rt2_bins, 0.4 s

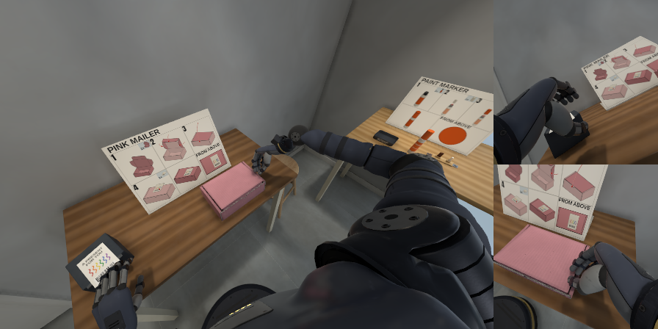R 497 -297 114, -22 44 -87, 96 24 -13, 9, tips 15 35 124, 21 59 125, 4 59 126, -13 60 122, -27 62 110. L 352 195 102, 84 -8 -54, -55 -8 -83, 52, tips 16 -13 125, 21 -80 125, 4 -80 125, -12 -81 122, -28 -83 109. Base. Camera 119 -38 648, 59 -32 -74, -48 -88 0

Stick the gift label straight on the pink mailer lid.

0 116 163 126 78 133 135 227 128 128 128 128 128 128 128 128 127 128 128 128 128 128 128 128 166 120 147 118 139 117 128 128 128 128 128 128 128 128 128 128 128 128 128 128 128 128 128 128
